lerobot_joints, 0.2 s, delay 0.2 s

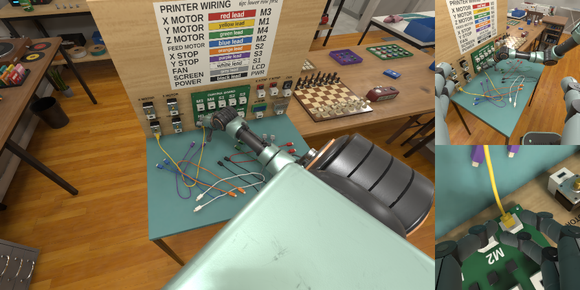R joints 6 30 90 21 -54 -37, 606 -437 103, 67 -11 -73, 60 66 45, 14, tips 0 -20 145, 12 23 147, -12 -2 139. L joints -15 146 117 45 66 148, 432 128 555, 0 -96 -29, -100 0 0, 126, tips 0 75 145, 12 -74 147, -12 -74 147. Torso joints 791. Base. Camera 109 -52 746, 45 -42 -78, -68 -73 0
{"right_j1.pos": 6.1, "right_j2.pos": 29.7, "right_j3.pos": 90.3, "right_j4.pos": 21.4, "right_j5.pos": -53.9, "right_j6.pos": -36.8, "right_grip.pos": 11, "right_thumb_x.pos": 0.0, "right_thumb_y.pos": -20.3, "right_thumb_z.pos": 145.1, "right_index_x.pos": 11.5, "right_index_y.pos": 22.7, "right_index_z.pos": 146.8, "right_middle_x.pos": -11.5, "right_middle_y.pos": -2.1, "right_middle_z.pos": 138.8, "left_j1.pos": -14.7, "left_j2.pos": 146.3, "left_j3.pos": 116.5, "left_j4.pos": 44.6, "left_j5.pos": 66.0, "left_j6.pos": 147.6, "left_grip.pos": 100, "left_thumb_x.pos": 0.0, "left_thumb_y.pos": 75.1, "left_thumb_z.pos": 145.5, "left_index_x.pos": 11.5, "left_index_y.pos": -74.1, "left_index_z.pos": 146.5, "left_middle_x.pos": -11.5, "left_middle_y.pos": -74.1, "left_middle_z.pos": 146.5, "t1.pos": 791.3, "forward.pos": 0.0, "left.pos": 0.0, "turn_left.pos": 0.0}

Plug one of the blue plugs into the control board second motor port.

{"right_j1.pos": 1.8, "right_j2.pos": 17.7, "right_j3.pos": 100.7, "right_j4.pos": 12.6, "right_j5.pos": -59.6, "right_j6.pos": -49.9, "right_grip.pos": 11, "right_thumb_x.pos": 0.0, "right_thumb_y.pos": -19.5, "right_thumb_z.pos": 144.3, "right_index_x.pos": 11.5, "right_index_y.pos": 22.4, "right_index_z.pos": 147.5, "right_middle_x.pos": -11.5, "right_middle_y.pos": -2.1, "right_middle_z.pos": 138.4, "left_j1.pos": -14.9, "left_j2.pos": 146.4, "left_j3.pos": 116.4, "left_j4.pos": 44.6, "left_j5.pos": 66.1, "left_j6.pos": 147.6, "left_grip.pos": 100, "left_thumb_x.pos": 0.0, "left_thumb_y.pos": 75.2, "left_thumb_z.pos": 145.4, "left_index_x.pos": 11.5, "left_index_y.pos": -74.1, "left_index_z.pos": 146.5, "left_middle_x.pos": -11.5, "left_middle_y.pos": -74.1, "left_middle_z.pos": 146.5, "t1.pos": 791.3, "forward.pos": 0.0, "left.pos": 0.0, "turn_left.pos": 0.0}
